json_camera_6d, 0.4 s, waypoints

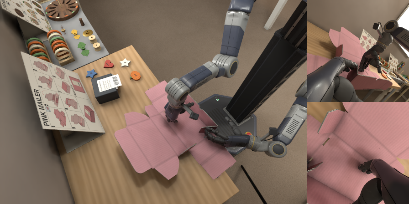R 140 51 856, 56 2 83, -61 68 40, 96, tips 15 -12 123, 21 105 125, 4 105 125, -13 107 121, -28 104 102. L 287 100 814, -52 -60 60, 85 -38 36, 96, tips 15 12 123, 21 -105 125, 4 -107 125, -12 -107 122, -28 -104 102. Base. Camera 832, -5 -48 -87
{"right": {"position": [0.140, 0.051, 0.856], "rotation": [0.558, 0.729, -0.395, -0.611, 0.684, 0.399], "gripper": 0.096, "thumb": [0.015, -0.012, 0.123], "index": [0.021, 0.105, 0.125], "middle": [0.004, 0.105, 0.125], "ring": [-0.013, 0.107, 0.121], "little": [-0.028, 0.104, 0.102]}, "left": {"position": [0.287, 0.100, 0.814], "rotation": [-0.011, -0.700, -0.714, 0.851, -0.381, 0.360], "gripper": 0.096, "thumb": [0.015, 0.012, 0.123], "index": [0.021, -0.105, 0.125], "middle": [0.004, -0.107, 0.125], "ring": [-0.012, -0.107, 0.122], "little": [-0.028, -0.104, 0.102]}, "base": [0.000, 0.000, 0.000]}

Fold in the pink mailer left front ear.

{"right": {"position": [0.147, 0.052, 0.873], "rotation": [0.561, 0.727, -0.395, -0.564, 0.685, 0.460], "gripper": 0.096, "thumb": [0.015, -0.012, 0.123], "index": [0.023, 0.117, 0.119], "middle": [0.003, 0.123, 0.123], "ring": [-0.013, 0.107, 0.122], "little": [-0.028, 0.104, 0.102]}, "left": {"position": [0.297, 0.071, 0.831], "rotation": [-0.001, -0.699, -0.715, 0.866, -0.358, 0.348], "gripper": 0.096, "thumb": [0.015, 0.012, 0.123], "index": [0.021, -0.107, 0.124], "middle": [0.004, -0.106, 0.125], "ring": [-0.012, -0.107, 0.121], "little": [-0.027, -0.104, 0.102]}, "base": [0.000, 0.000, 0.000]}
